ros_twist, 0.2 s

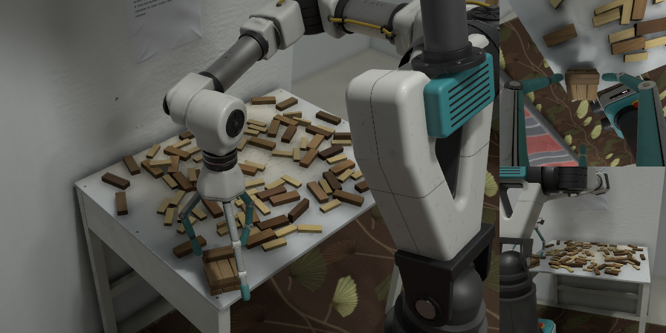R 393 92 62, -6 3 -100, -86 -52 3, 145, tips 0 -49 199, 43 24 199, -119 69 177. Base. Camera -222 681 881, 55 -59 -59, -73 -69 1

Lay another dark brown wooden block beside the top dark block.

twist: {linear: {x: 0.032, y: -0.095, z: 0.036}, angular: {x: 0.01, y: 0.00, z: -0.17}}
gripper: {position: 0.145}
thumb: {thumb_x: 0.000, thumb_y: 0.000, thumb_z: 0.000}
index: {index_x: 0.000, index_y: 0.000, index_z: 0.000}
middle: {middle_x: 0.000, middle_y: 0.000, middle_z: 0.000}
cmd_vel: {linear: {x: 0.000, y: 0.000}, angular: {z: 0.00}}
